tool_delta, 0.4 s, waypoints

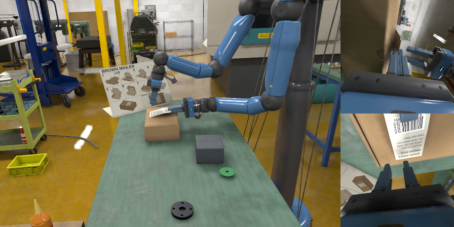R -110 474 1322, -24 97 -1, 4 0 -100, 30. L -20 515 1289, -100 8 -3, -8 -100 0, 0. Base. Camera 616, -1 38 92, 100 4 0

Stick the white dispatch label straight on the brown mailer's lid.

R509535539500500500500 L499493499500500500501 B500500500
